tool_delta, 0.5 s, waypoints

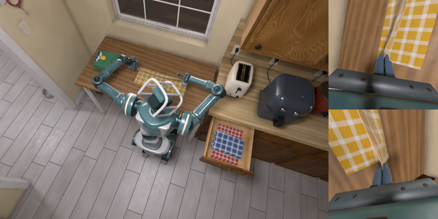R 223 1353 920, 8 88 47, 31 -46 83, 2. L -217 1355 1078, 50 82 27, -30 46 -84, 2. Base. Camera 2278, 2 91 42, 100 -2 0

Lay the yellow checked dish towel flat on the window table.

R494427519479500498498 L496574518519499508498 B500500500
